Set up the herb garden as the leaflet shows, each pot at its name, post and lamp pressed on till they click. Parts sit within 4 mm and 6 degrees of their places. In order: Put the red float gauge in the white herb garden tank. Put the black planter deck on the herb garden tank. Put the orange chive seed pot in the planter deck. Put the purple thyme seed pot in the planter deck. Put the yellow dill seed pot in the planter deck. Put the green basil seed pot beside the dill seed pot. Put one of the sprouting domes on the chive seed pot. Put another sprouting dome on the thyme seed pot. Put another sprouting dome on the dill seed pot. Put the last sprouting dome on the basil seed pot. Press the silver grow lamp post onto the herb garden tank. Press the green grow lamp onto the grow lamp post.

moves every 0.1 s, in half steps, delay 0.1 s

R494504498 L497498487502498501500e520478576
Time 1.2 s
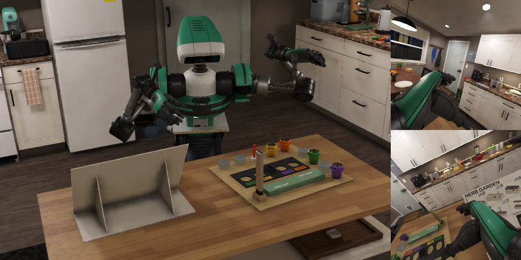C523 R479665689585553494491503400096t515488623i521606624m504606625r487607622l472604602e403712751 L606632713514544411411545509096t515512623i521394624m504394625r487393622l472396602e618683790

Le522480583
Li501500500r500511501l500502501
Li502500500m501500500r500542494l502524507
R498504496 Li502500500m502500500r502563467l506554496
Lr503551448l507561468
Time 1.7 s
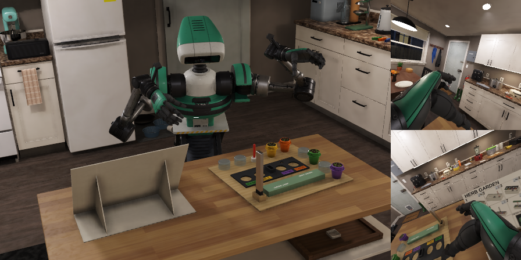C523 R479665689584553494491503400096t515488623i521606624m504606625r487607622l472604602e402712750 L607633712514545412410544508096t515512623i523394624m505394625r488437614l474423609e619682791

Ll504538454
Li501500500l502511463
Ll500500484
Lr500500495l501500495
R497498497e505478488 L499494489l500500498
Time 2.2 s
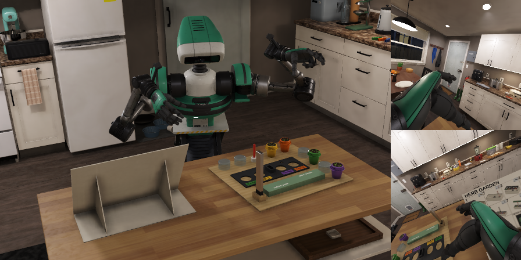C523 R479665689585553494491503400096t515488623i521606624m504606625r487607622l472604602e403712750 L607633712514545412410544508096t515512623i524395624m506394625r490460570l479462561e618682791

R497488497e488454495 L499484492r500499497e514484561
R496472499498500499500e476430504 L498468493e510482550
R496460499e476416506 L497456495499500502500e507476542
R496450499e485408503 L498446493e503474531
R497450497e493410499 L499448492e501474527
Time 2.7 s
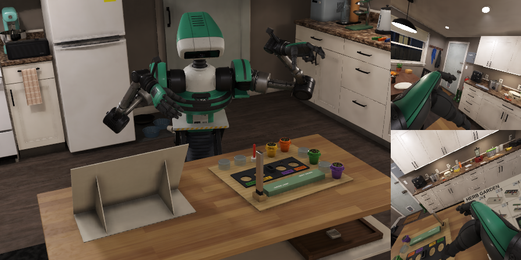C523 R479656690585553494491502400096t515488623i521606624m504606625r487607622l472604602e395698754 L607623713514544411411544508096t515512623i524395624m506394625r490460567l479461560e616678788

R497456495e500420497 L499454489e503476531
R495462493e505430497 L497462487e506478534
R497466495e508436496 L497464487e506482536
R495464496e508434496 L498462490e505480535
R497462495e508430496 L496458489e504478529
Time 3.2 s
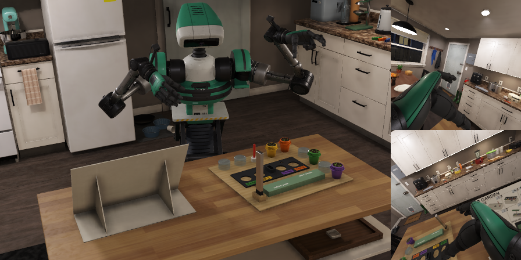C523 R479644690585553494492502400096t515488623i521606624m504606625r487607622l472604602e392682758 L608612713514544411410544508096t515512623i524395624m506394625r490460567l479461560e613670785

R497462495e507430495 L495458491e503480528
R497464495e509434495 L496460489e503482528
R497462495e509434495 L496460489503500500500e502482525
R497462495e511434493 L496460489e501484524
R497462495502500501500e509432492 L496462489e497488519
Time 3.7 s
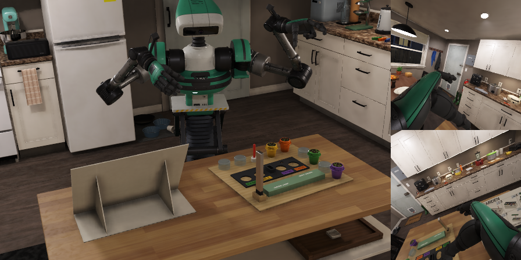C523 R479633690585553494492502400096t515488623i521606624m504606625r487607622l472604602e390667761 L607601713514545412411544508096t515512623i524394624m506394625r490460567l479461560e609661782

R498468493e508436494 L496464489e496494517
R496476492e505440497 L498474490e496500520
Re505458497 L498486490e494514516
Le499524517
L495504491
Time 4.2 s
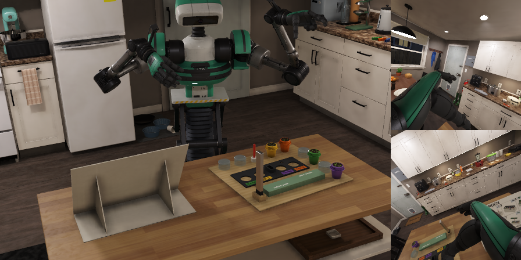C523 R479628690585553494491503400096t515488623i521606624m504606625r487607622l472604602e388657763 L607595713514545412411544508096t515512623i524394624m506394625r490460567l479461560e604659779

hold
hold
hold
B500499499
B503492495
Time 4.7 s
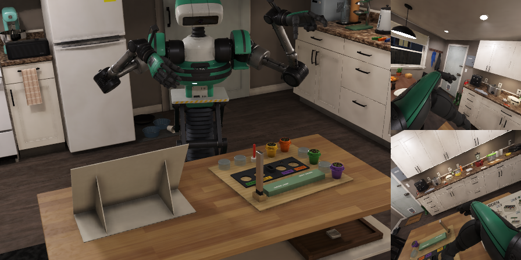C523 R479628689585553494491503400096t515488623i521606624m504606625r487607622l472604602e388657763 L607595712514545412411544508096t515512623i524394624m506394625r490460567l479461560e603659778

B507480489
B512467481
B516455474
B520446468
B521440465
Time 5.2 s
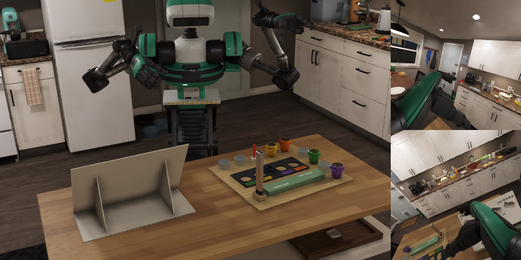C523 R453628683584553488484503401096t515488623i521606624m504606625r487607622l472604602e367657763 L582595697508545411411544515096t515512623i524394624m506394625r490460567l479461560e583659763

B521438464
B520440465
B519446468
B516454473
B513465480
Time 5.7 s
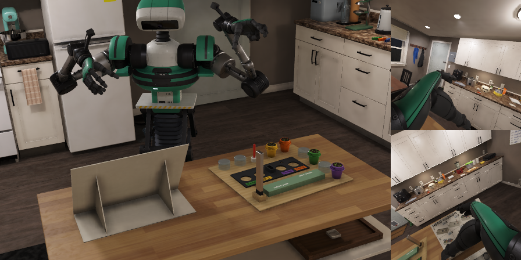C523 R408628678582553478473503404096t515488623i521606624m504606625r487607622l472604602e333657767 L538595677498545411414544524096t515512623i524394624m506394625r490460567l479461560e548659742

B508479488
hold
hold
hold
hold
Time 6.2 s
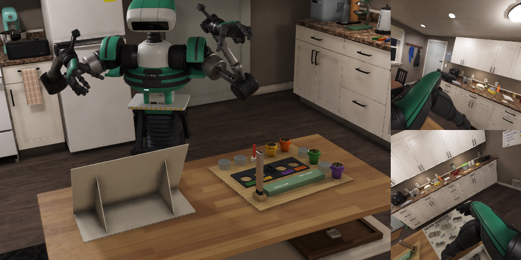C523 R402627678581553477471503404096t515488623i521606624m504606625r487607622l472604602e327657768 L532595674496545411414544526096t515512623i524394624m506394625r490460567l479461560e541659739

hold
hold
hold
hold
hold
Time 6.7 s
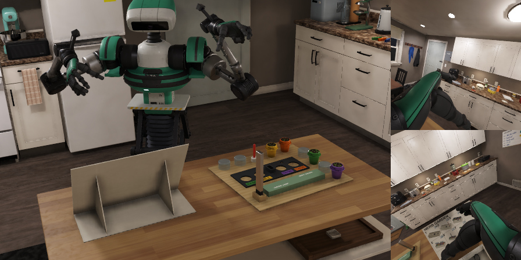C523 R400628677582553477471503404096t515488623i521606624m504606625r487607622l472604602e327657768 L530595673496545411414544526096t515512623i524394624m506394625r490460567l479461560e541659739

hold
R474490491500514500500 L499518502513512497500t500498500i500504501m500502500
R450478485500530500500 L504538508524522494500t500493501i500510501m500507500
R440468484500538500500 L511550515530528491500t500489501i500515501m500512500
R445468485500538500500 L516550516528528492500t500486501i500512500m500512500
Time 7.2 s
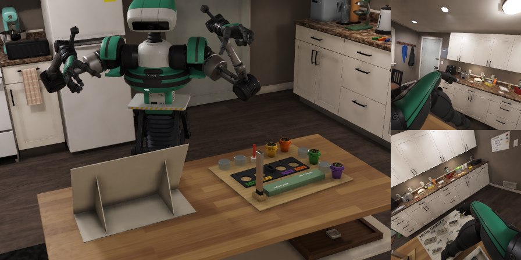C523 R393623675577553463456503410096t515488623i521606624m504606625r487607622l472604602e325654769 L532601676487556418420543542088t515506624i524405626m506401625r490460567l479461560e544662743

R444468490500538500500 L516554516526532490500t500488500i500511500m500512500
R441470493500538500500 L513558516525534489500t500490500i500511500m500512500
R437470495500538500500 L512560517520534488500t500488500i500512500m500512500
R434470498500538500500 L513560519517534488500t500487500i500511500m500512500
R435470503501538498500 L513562521514536486500t500489500m500512500
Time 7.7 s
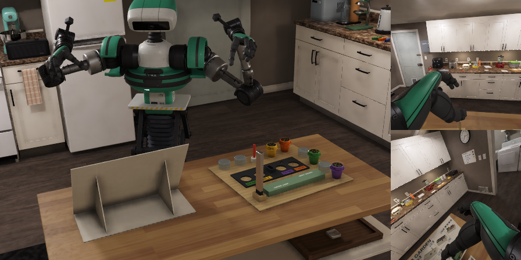C523 R378614674560553440428502430096t515488623i521606624m504606625r487607622l472604602e324649770 L537617683472572436440539570050t515486624i524423626m506420625r490460567l479461560e546672751

R438470509501538498500 L515564523513538485500t500490500i500505500m500507500
R444474511500534500500 L515568526510536482500t500498500i500504500m500505500
R451480509502528501500 L515572526505536481500t500497500m500503500
R469490503502516501500 L513574529504534480500i500503500r500500499
L513576529504534477500t501489498i499506499m500505499r500500497l500499498
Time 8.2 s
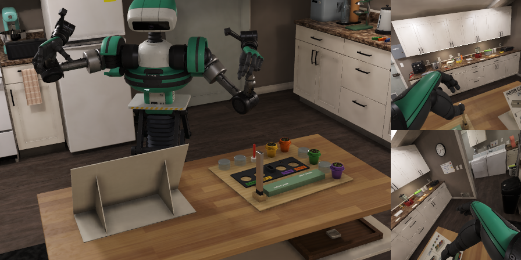C523 R366607676542553426413502451096t515488623i521606624m504606625r487607622l472604602e323644771 L541634691466580450472542586034t515478624i524430626m506429625r490460566l479461560e542686760

L513578531500534474500t500498500i500501500m500501500r500500499l501500500e487550562
R497506495501500498500 L514580533499532473500i500498500r500500501e489546569
L516580534499530470500t499504501l500500501
L513582534499528470500
L510584535500526469500
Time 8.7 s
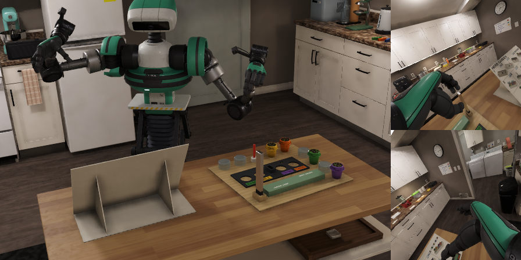C523 R366607676542553426412502452096t515488623i521606624m504606625r487607622l472604602e323644771 L546655701474587457506546589031t515476625i524429625m506430625r490460566l479461560e537697773

L510584535501524467500
L510582535504524464500e490520578
L509580536504522464500e495514584
L509578536504522464500
L509578536505522465500
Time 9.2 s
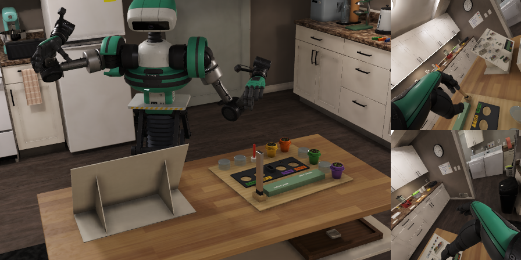C523 R366607676542553426412502452096t515488623i521606624m504606625r487607622l472604602e323644771 L550675711493592461537538585032t515476625i524429625m506430625r490460566l478461560e532703791

L506574534508522465500
L504572532509520464500
L504570532511520465500
L504568532512520466500
L503564528514522467500
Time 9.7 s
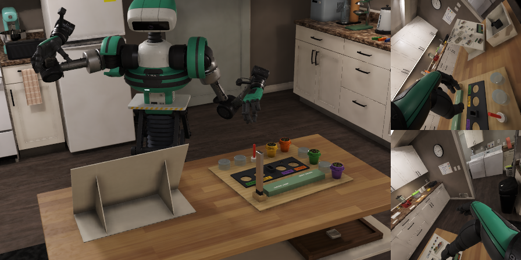C523 R366607676542553426412502452096t515488623i521606624m504606625r487607622l472604602e323644771 L553693721515593468560517578032t515476625i524429625m506430625r490460566l478461560e527705805

L502562523514520467500
L500564516509514479500
L498562509
L497544503
hold
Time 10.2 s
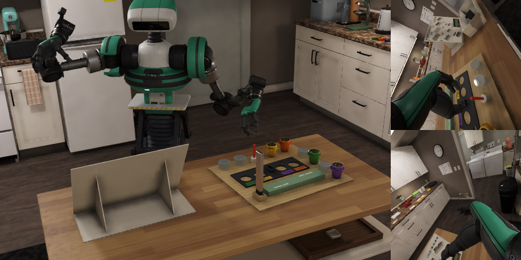C523 R366607676542553426412502452096t515488623i521606624m504606625r487607622l472604602e323644771 L555707726526592471569503572032t515476625i524429625m506430625r490460566l478461560e522705814

hold
hold
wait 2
R495508493 L494502492
R492510491 L492504491
hold
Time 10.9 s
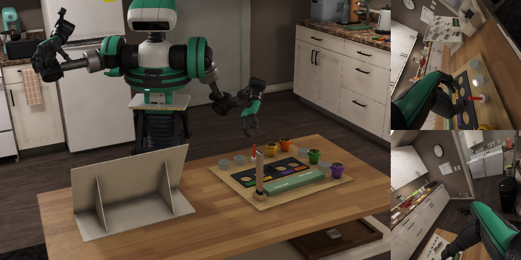C523 R365608676542553426412502452096t515488623i521606624m504606625r487607622l472604602e323644771 L554707725526592471569503572032t515476625i524429625m506430625r490460566l478461560e522705813

hold
L495502496
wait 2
L501520498501500496500t500494500i500505500m500504500
L503538500502500494500m500505500
L502550501t500494500i500505500e491494526
